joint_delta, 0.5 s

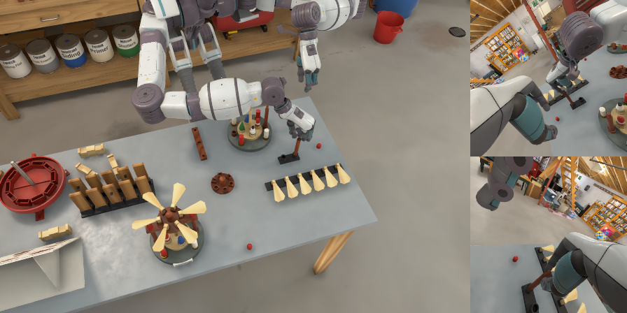R joints 120 26 -80 97 65 -65 35, 803 109 154, 4 4 -100, 78 62 6, 6, tips 22 38 153, 24 74 155, 9 54 92. L joints 120 60 -62 128 69 -89 56, 656 194 276, 5 -1 -100, -99 13 -5, 22, tips 21 -28 153, 22 -87 154, 9 -54 93. Torso joints 326. Base. Camera 1475 -479 1299, -50 23 -83, 42 91 0

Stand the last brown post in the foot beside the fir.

R498500499500498501501494t500502500i501494500m500500500 L500500500500500500500499t500500500i500500500m500500500 B500500500
